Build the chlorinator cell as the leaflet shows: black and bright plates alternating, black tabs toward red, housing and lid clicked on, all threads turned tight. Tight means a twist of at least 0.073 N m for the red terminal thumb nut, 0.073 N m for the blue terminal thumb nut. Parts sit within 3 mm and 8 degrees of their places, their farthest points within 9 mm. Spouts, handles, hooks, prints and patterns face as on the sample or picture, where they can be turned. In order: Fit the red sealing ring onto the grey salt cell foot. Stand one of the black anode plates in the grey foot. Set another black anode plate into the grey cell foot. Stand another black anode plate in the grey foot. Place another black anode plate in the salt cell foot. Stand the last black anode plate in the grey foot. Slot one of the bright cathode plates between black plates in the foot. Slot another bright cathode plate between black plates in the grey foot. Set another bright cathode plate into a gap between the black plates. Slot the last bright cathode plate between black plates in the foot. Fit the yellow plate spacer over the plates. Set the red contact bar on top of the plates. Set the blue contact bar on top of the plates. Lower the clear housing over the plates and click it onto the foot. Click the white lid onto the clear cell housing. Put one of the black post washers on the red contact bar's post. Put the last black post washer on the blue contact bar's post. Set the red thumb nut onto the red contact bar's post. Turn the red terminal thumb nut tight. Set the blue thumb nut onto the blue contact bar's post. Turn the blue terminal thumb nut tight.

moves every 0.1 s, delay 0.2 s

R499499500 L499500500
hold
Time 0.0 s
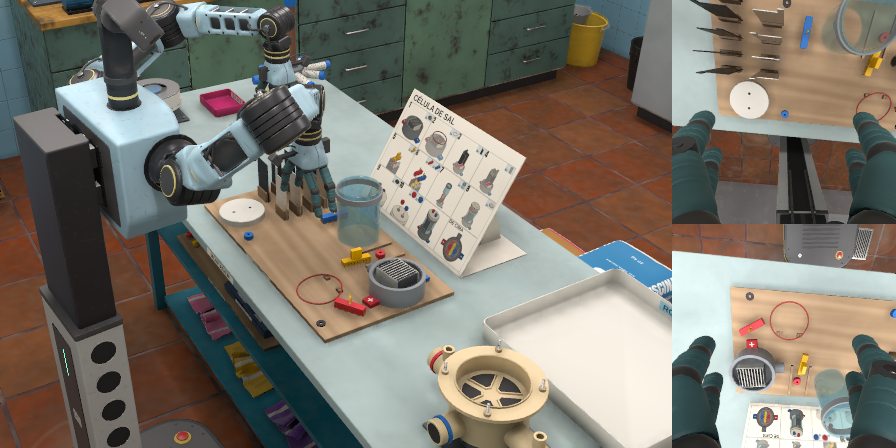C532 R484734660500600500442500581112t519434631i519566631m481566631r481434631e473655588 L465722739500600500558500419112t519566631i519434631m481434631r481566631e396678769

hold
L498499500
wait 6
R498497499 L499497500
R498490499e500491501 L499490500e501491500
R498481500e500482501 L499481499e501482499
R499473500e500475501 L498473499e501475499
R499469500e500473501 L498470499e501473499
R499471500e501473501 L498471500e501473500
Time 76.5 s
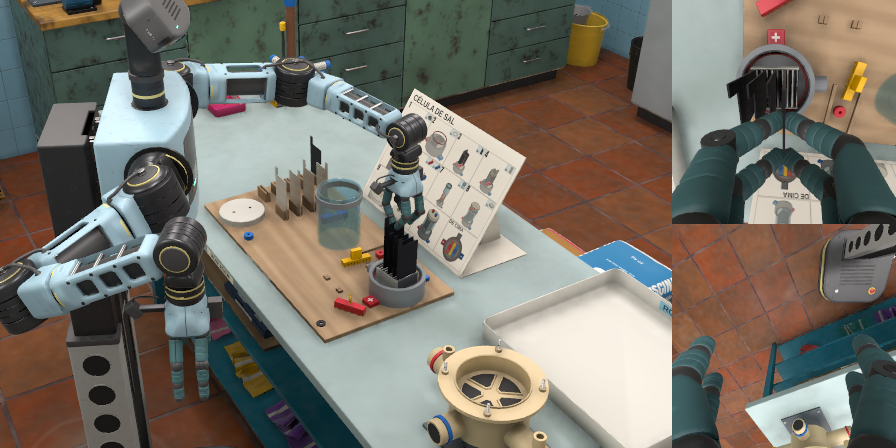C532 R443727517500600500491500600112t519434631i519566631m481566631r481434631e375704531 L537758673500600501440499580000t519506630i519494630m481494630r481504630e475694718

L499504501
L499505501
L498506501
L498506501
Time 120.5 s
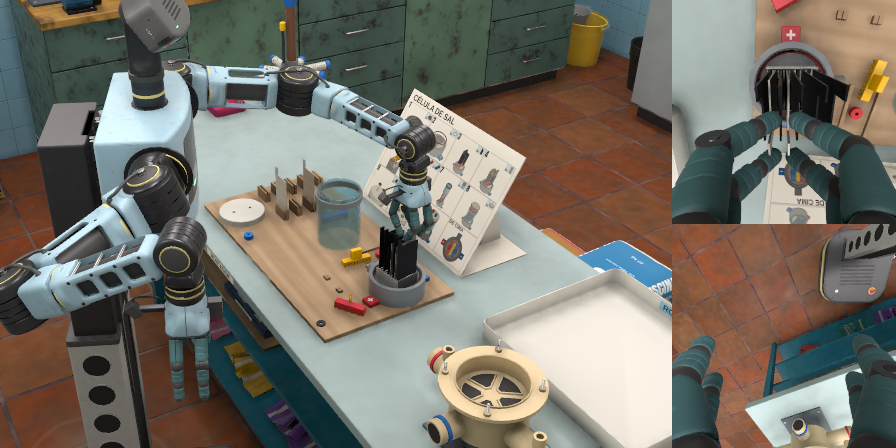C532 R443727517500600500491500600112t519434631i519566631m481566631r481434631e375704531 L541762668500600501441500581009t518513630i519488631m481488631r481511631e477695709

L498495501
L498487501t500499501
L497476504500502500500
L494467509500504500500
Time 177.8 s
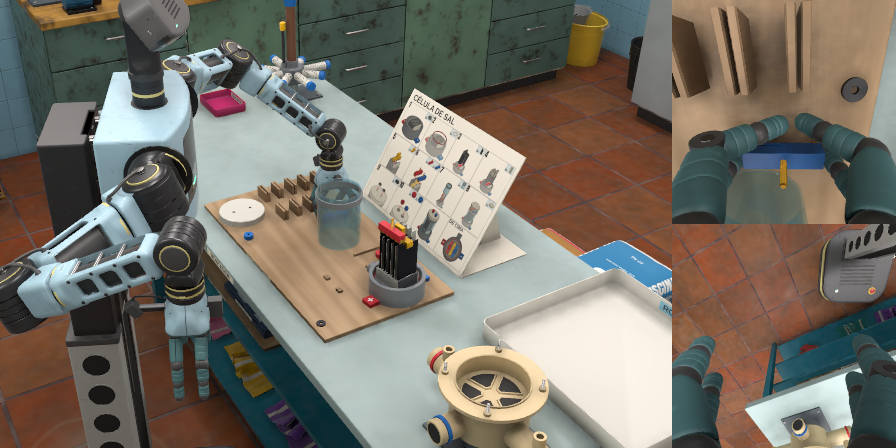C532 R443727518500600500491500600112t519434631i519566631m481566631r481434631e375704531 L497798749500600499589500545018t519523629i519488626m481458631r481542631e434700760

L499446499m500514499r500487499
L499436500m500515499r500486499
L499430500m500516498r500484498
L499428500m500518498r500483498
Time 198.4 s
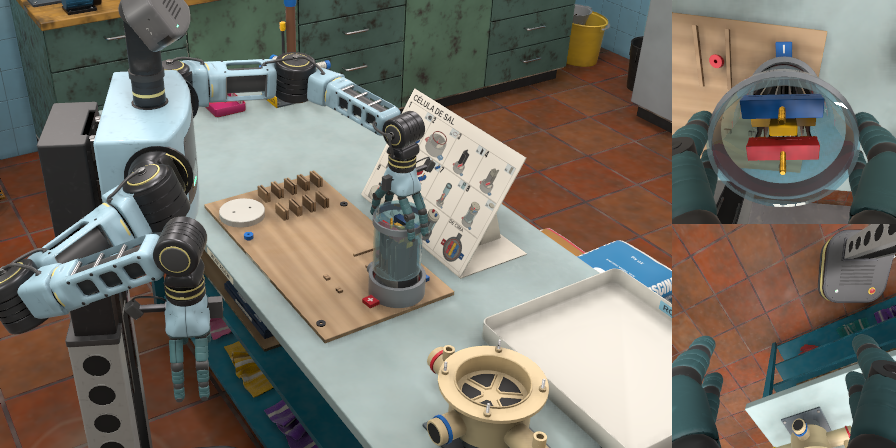C532 R443727517500600500491500600112t519434631i519566631m481566631r481434631e375704531 L534756668500600500558500419112t518566631i519433630m481434631r481565631e476691716

Lt500493502i500511503m500511503r500489503
Lt500492503i500513504m500513504r500488504
Lt500491503i500514504m500514504r500486504
Lt500490503i500516504m500516504r500485504
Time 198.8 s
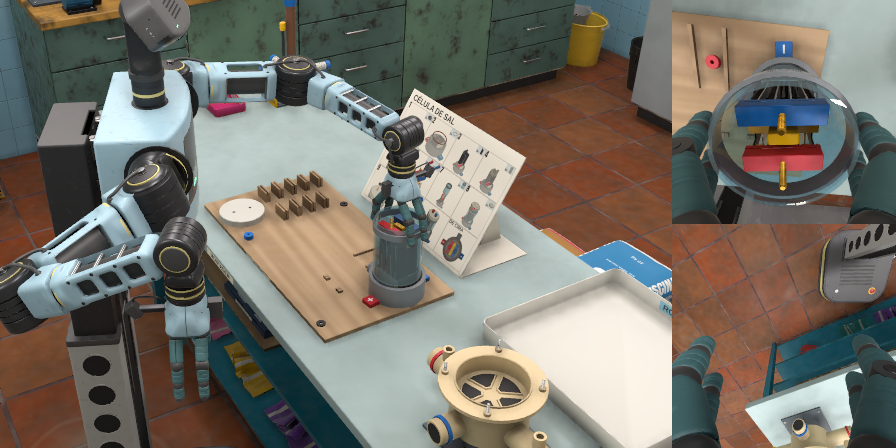C532 R443727517500600500491500600112t519434631i519566631m481566631r481434631e375704531 L534758668500600500558500419112t519565631i519435631m481435631r481565631e476692716

Lt500489503i500517504m500517504r500484504
L498498501t500488503i500519505m500519505r500482504
L498498502t500487503i500520505m500520505r500481504
Lt500486503i500522505m500522505r500479504
Li500524505m500524505r500478504
Lt500485504i500526505m500526505r500477505
Lt499484504i500527505m500527505r500475505
Lt499483504i500529505m500529505r500474505
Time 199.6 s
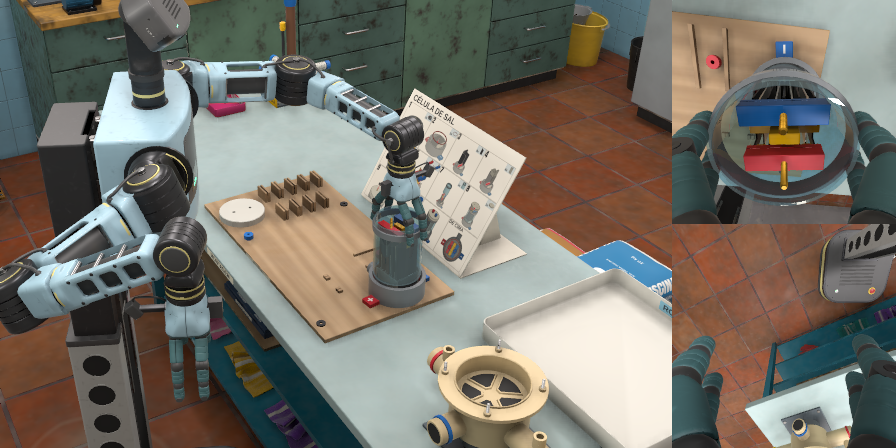C532 R443727517500600500491500600112t519434631i519566631m481566631r481434631e375704531 L534758668500600500558500419111t519564631i519436631m481436631r481563632e476692717

Lt499482504i500530505m500530505r500472505
L498500500t500480505i500531505m500532505r500470505
L498502500i500533505m500533505r500468505
L498504500t500478505i500535505m500535505r500467505
L499505500t499477504i500536504m500536504r500466504
L499506501t499476504i500538504m500538504r500464504
L499508501t499475504i500540504m500539504r500462504
L499507502t499474505i500541504m500541504r500461504
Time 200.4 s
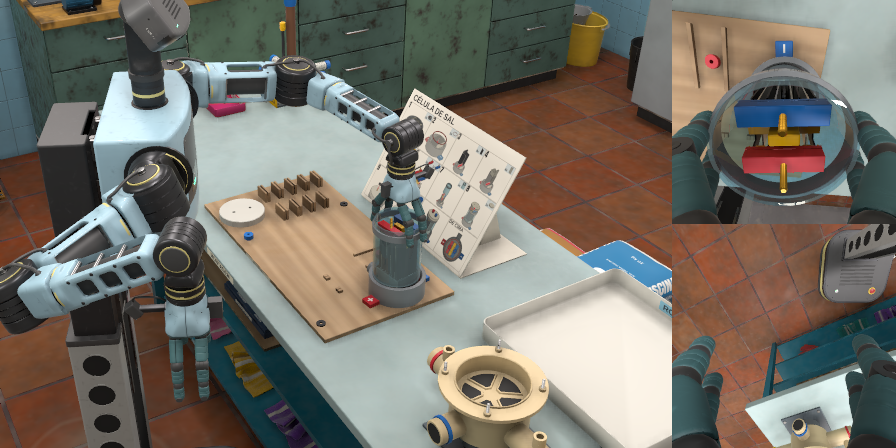C532 R443727517500600500491500600112t519434631i519566631m481566631r481434631e375704531 L534759667500600500558500419111t519563631i519436631m481436631r481563632e476693716

L498506502t499473504i500542503m500542503r500459503
L498505501t499472504i500544503m500544503r500458503
L498505501t499471504i500545503m500545503r500456503
L498506501t499470504i500547502m500547502r500455502
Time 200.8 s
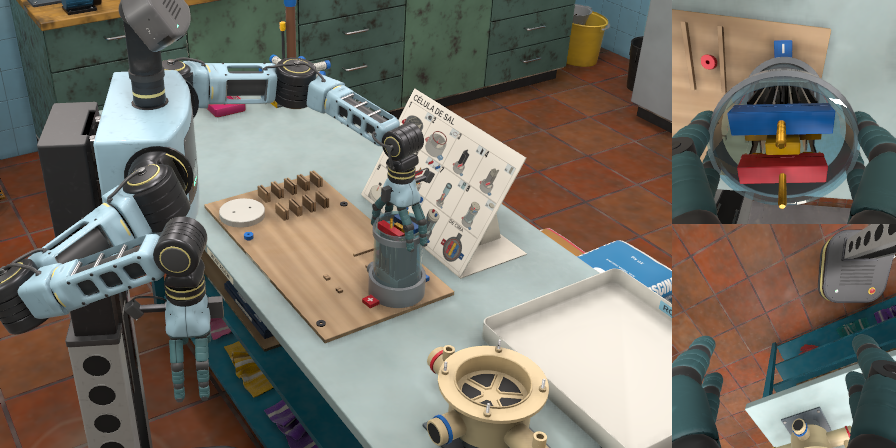C532 R443727517500600500491500600112t519434631i519566631m481566631r481434631e375704531 L534761668500600500558500419110t519563631i519436631m481437631r481563632e476694716

L498507501t499469504i500549502m500549502r500453502
L498509501t499468504i500550501m500550501r500452501
L498510501t499467504i500552501m500552501r500450501
L498511501t499466504i500553501m500553501r500449501
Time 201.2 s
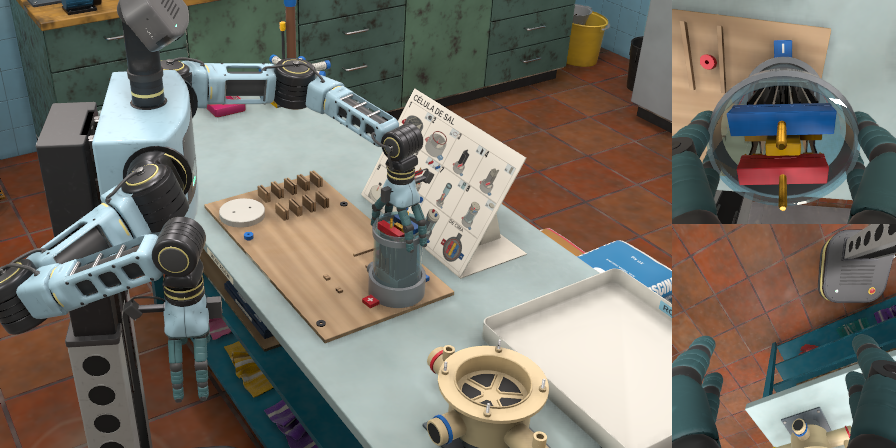C532 R443727517500600500491500600112t519434631i519566631m481566631r481434631e375704531 L534762667500600500558499419110t519563631i519436631m481437631r481563632e476694716

L499513502t500466504i500554501m500555500r500445500
L499513502
hold
hold
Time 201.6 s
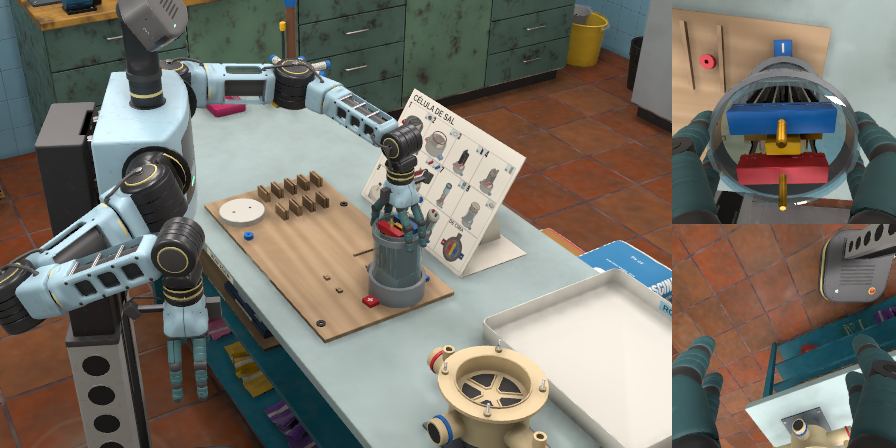C532 R442727517500600500491500600112t519434631i519566631m481566631r481434631e375704531 L534762667501600500558499419110t519563631i519436631m481437631r481562632e476694716

hold
L500500501
hold
hold
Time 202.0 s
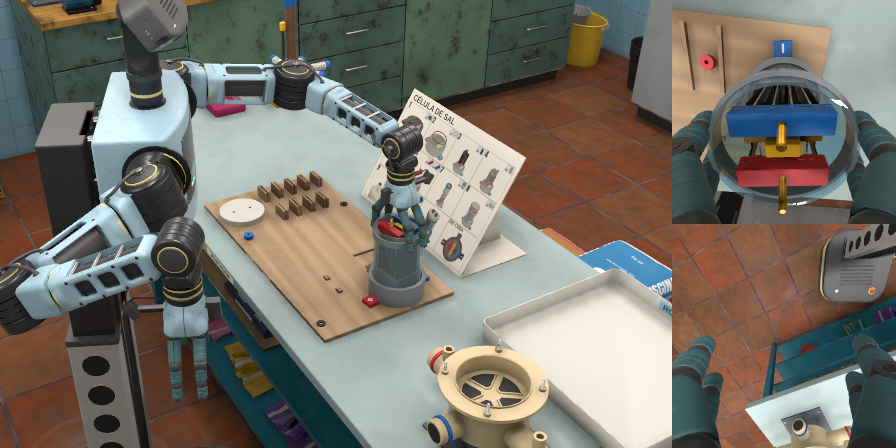C532 R442727517500600500491500600112t519434631i519566631m481566631r481434631e375704531 L534762667500600500558500419110t520563631i519436631m481437631r481562632e476695715

hold
hold
hold
L499499501500500500500
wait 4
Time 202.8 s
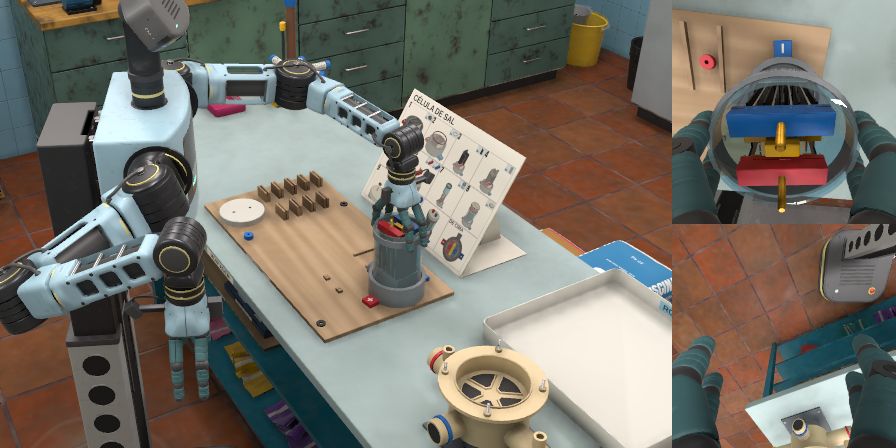C532 R443727517500600500491500600112t519434631i519566631m481566631r481434631e375704531 L534762667500600499558500419110t520563631i519436631m481437631r481562632e476694716

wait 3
Lt499476504i500538504m500539504r500461503
Lt500493502i500511503m500511503r500489503
Lt500501500i500499500m500499500r500501500
Lt500503500i500497500m500497500r500503500
Lt500505499i500496499m500496499r500505499
Lt499512494i500490494m500489494r500512493
Li500489494m500489493r500512493
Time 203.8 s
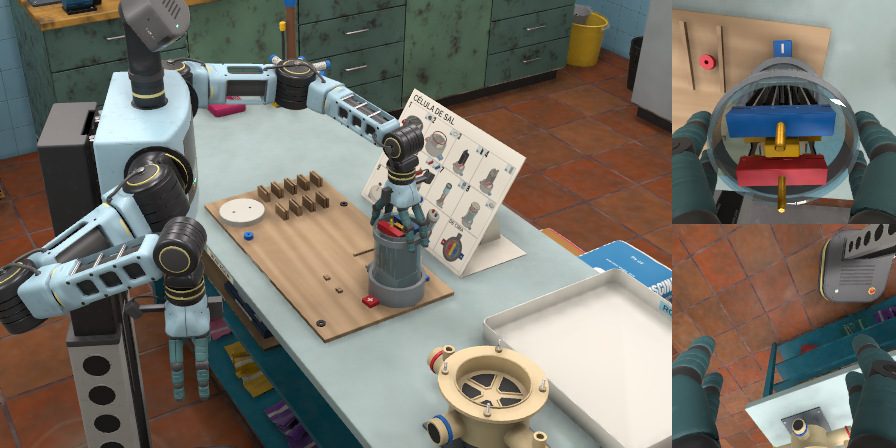C532 R443727517500600500491500600112t519434631i519566631m481566631r481434631e375704531 L534762667500600500558500419112t520566631i519432630m481433630r481566631e476694716

Lt499506496i500494496m500493495r500507495
Lm500498499r500502499
Li500501500
L498498501
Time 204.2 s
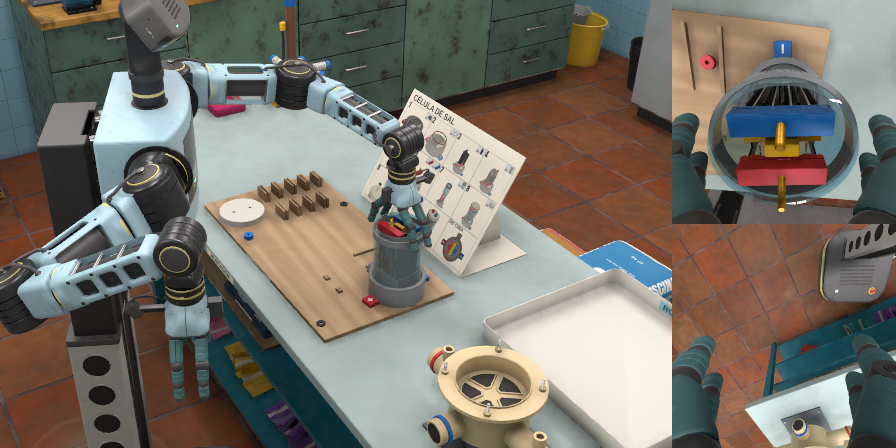C532 R443727517500600500491500600112t519434631i519566631m481566631r481434631e375704531 L535762667500600500558500419112t518576625i519424625m481423625r481576625e476694716

L498492501m500501500r500499500
L498483501m500501500
L498470501
L495461504
L484462514
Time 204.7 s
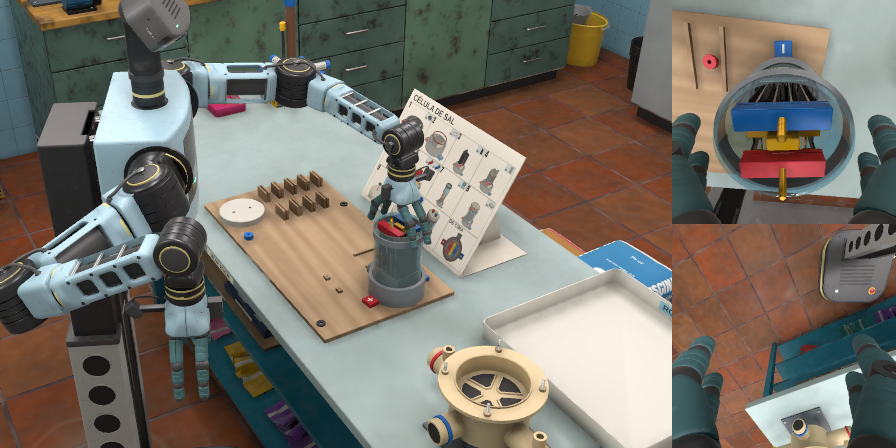C532 R443727517500600500491500600112t519434631i519566631m481566631r481434631e375704531 L534759667500600500558500419112t518576625i519425625m481425626r481575626e476693716

L471470525
L459484537
L451496544
L447509547
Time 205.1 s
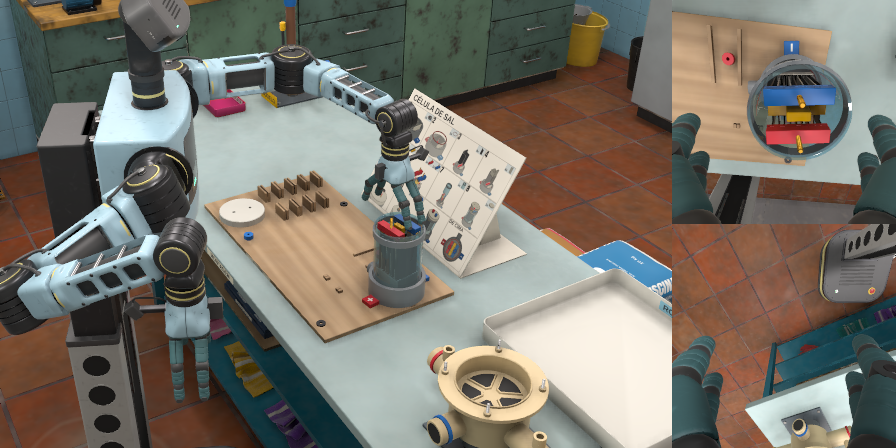C532 R443727517500600500491500600112t519434631i519566631m481566631r481434631e375704531 L529748672501600500558499419112t518576625i519425625m481425626r481575625e474688722

L445517547
L445523546
L446526546
L446528546
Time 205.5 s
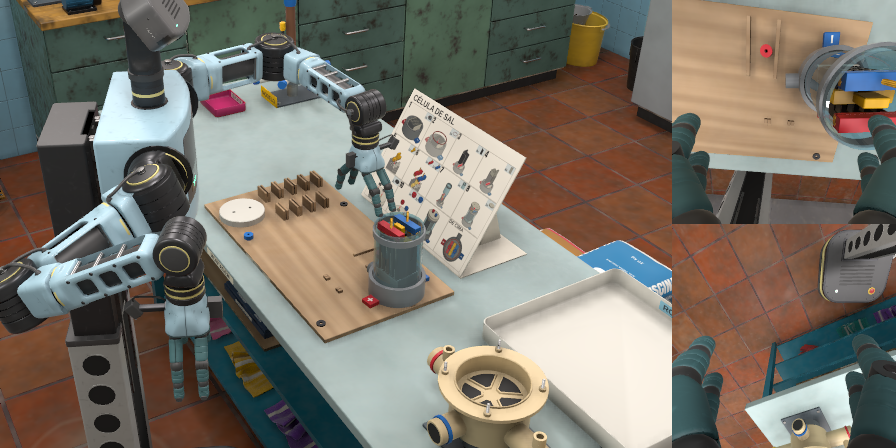C532 R443727518500600500491500600112t519434631i519566631m481566631r481434631e375704531 L514750686501600500558499419112t518576625i519425625m481425626r481575625e463688740

L446528546
L446529545
L446529545
L447529544
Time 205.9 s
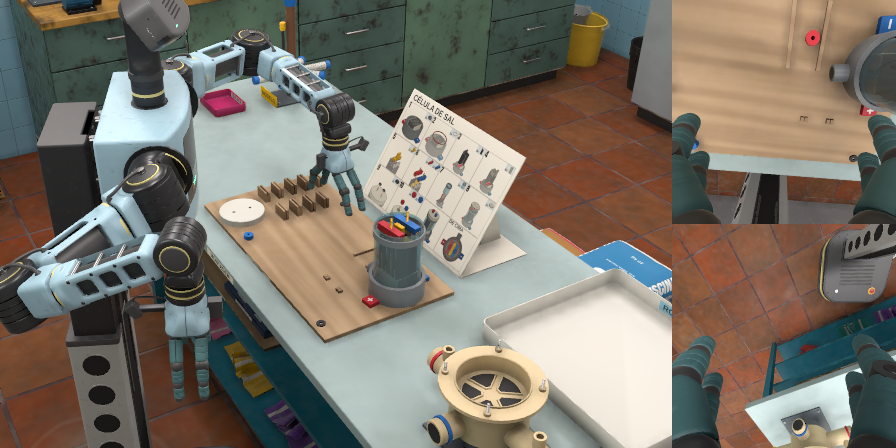C532 R443727517500600500491500600112t519434631i519566631m481566631r481434631e375704531 L500758698501600500558499419112t518576625i519425625m481425626r481575625e448691754

R499500500 L447528545501501501500
L447528545
L447528544
L447528544
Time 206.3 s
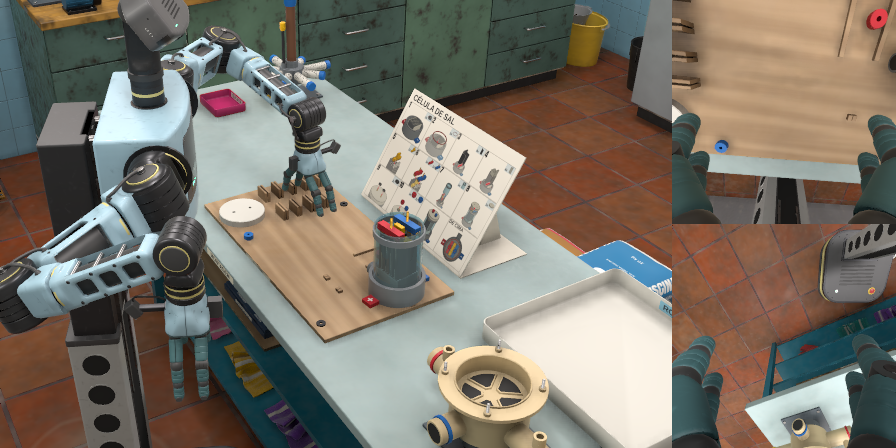C532 R443727518500600500491500600112t519434631i519566631m481566631r481434631e375704531 L481768714501600500558499418112t518576625i519425625m481425626r481575625e428692763

L448527544
L448527545
Re500499500 L449527544e443490493
L448528545
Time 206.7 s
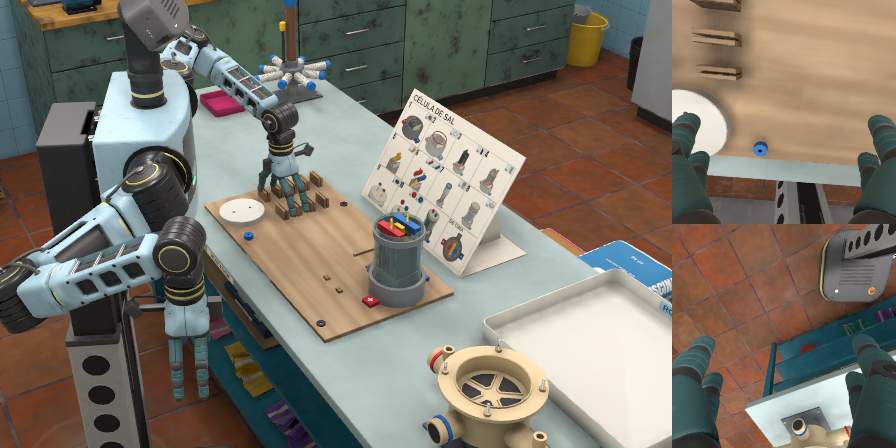C532 R443727518500600500491500600112t519434631i519566631m481566631r481434631e375704531 L465777728500600500558500418112t518576625i519425625m481425626r481575625e408691765

L449528543
L452526541
L457523536
L466518529
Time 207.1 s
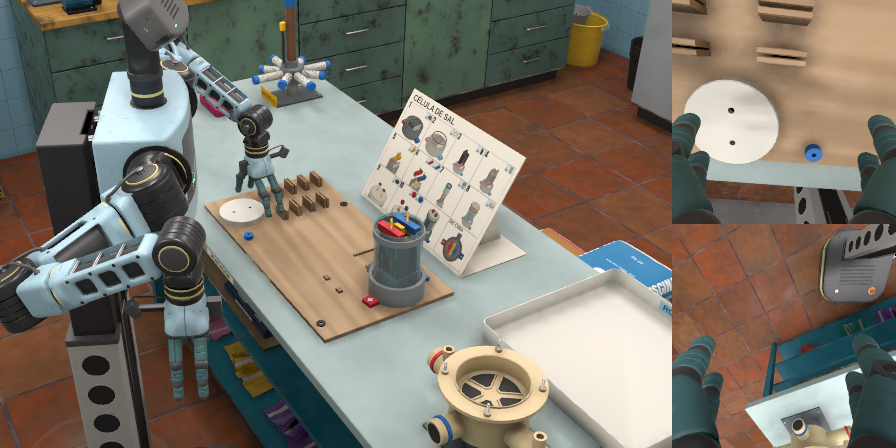C532 R443727518500600500491500600112t519434631i519566631m481566631r481434631e375704531 L449786742500600500557500418112t518576625i519425625m481425626r481575625e391687763

L476513522
L486507513
hold
hold
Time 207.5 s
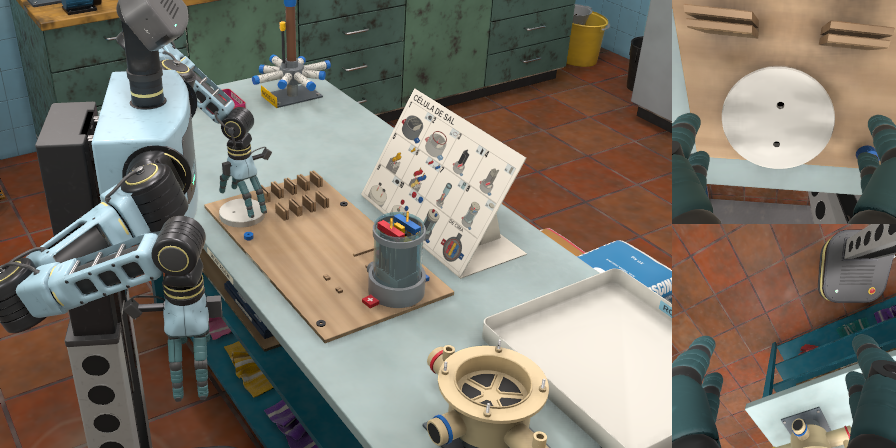C532 R443727518500600500491500600112t519434631i519566631m481566631r481434631e375704531 L438791751500600500558500418112t518576625i519425625m481425626r481575625e384684760

hold
L500500500
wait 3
L501500499
L502501499
hold
hold
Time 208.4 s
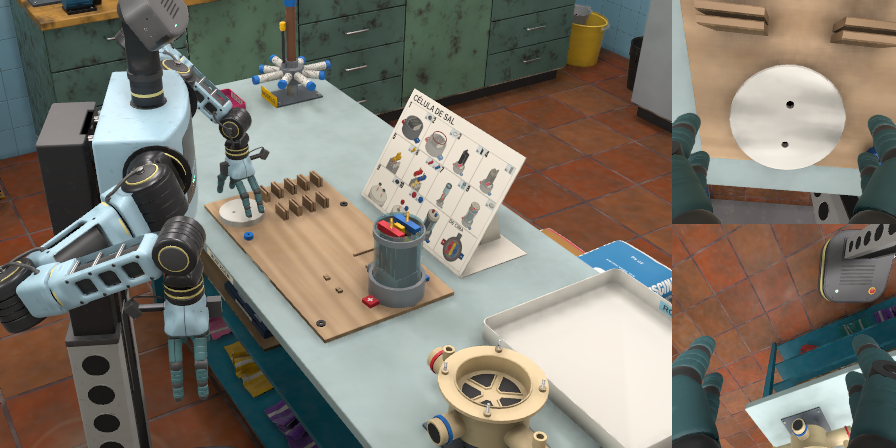C532 R443727518500600500491500600112t519434631i519566631m481566631r481434631e375704531 L437792752500600500558500418112t518576625i519425625m481425626r481575625e383684760

hold
hold
L501507499t500495503i500504503m500505503r500496503
L501514499
L501519499i500505503r500496503
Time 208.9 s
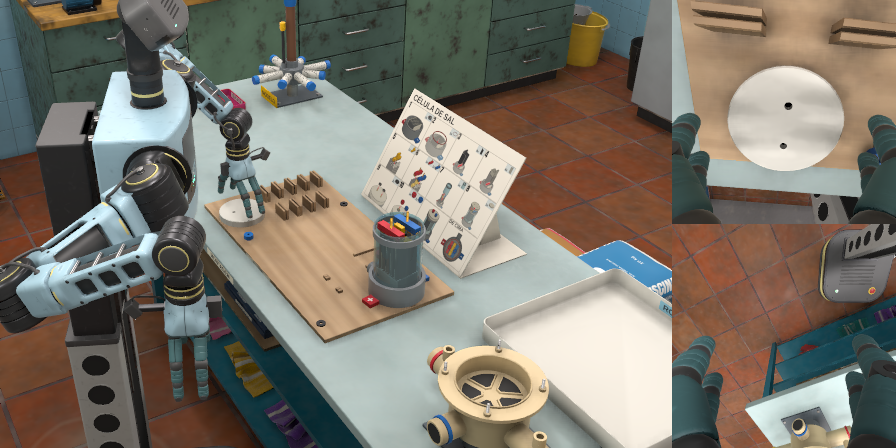C532 R443727518500600500491500600112t519434631i519566631m481566631r481434631e375704531 L438792752500600500558500418112t518576625i519425625m481425626r481575625e384684760

L500519499i500504502m500503502r500496502
L500513499t500490504i500517506m500516506r500483506
Lt500497501i500506502m500505502r500493502
L500502500t500490504i500516505m500515505r500483505
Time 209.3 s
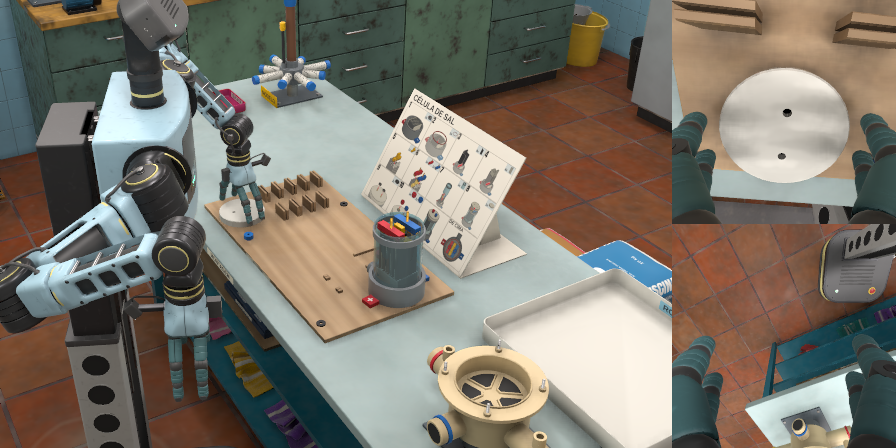C532 R443727518500600500491500600112t519434631i519566631m481566631r481434631e375704531 L438797752500600500558500418112t518571628i519429628m481429628r481571628e387686762

L500501500t500504499i500494498m500494498r500506498
Li500493498m500493498r500507498
Lt500505498i500492497m500492497r500507497
Lt500502499i500496498m500496498r500503498
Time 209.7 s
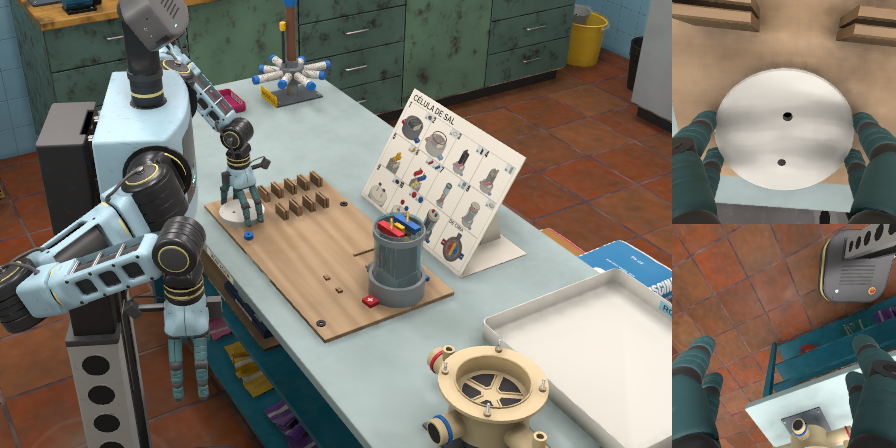C532 R443727518500600500491500600112t519434631i519566631m481566631r481434631e375704531 L438799752500600500558500418112t518565631i519437631m481437632r481564631e389686762

Li500500499m500500499r500501500
Lt500495502i500506502m500508502r500496502
Li500505502m500506502
Li500503502m500503502r500494502
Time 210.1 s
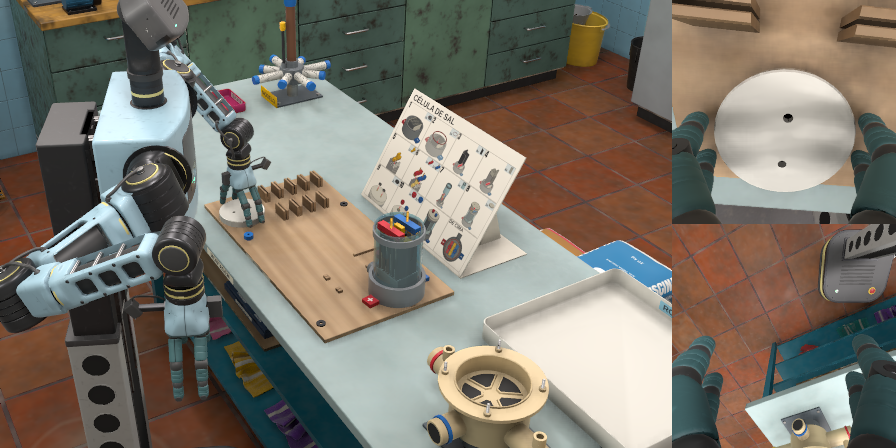C532 R443727518500600500491500600112t519434631i519566631m481566631r481434631e375704531 L438799752500600500558500418112t518570629i519430629m481430629r481570629e389686762

Lt500493501i500508501m500507501r500495501
Lt500499501i500507501r500494501
Li500501500m500501500r500496500
Lt500486504i500519505m500519505r500479505
Lt500470504i500540504m500540504r500458504
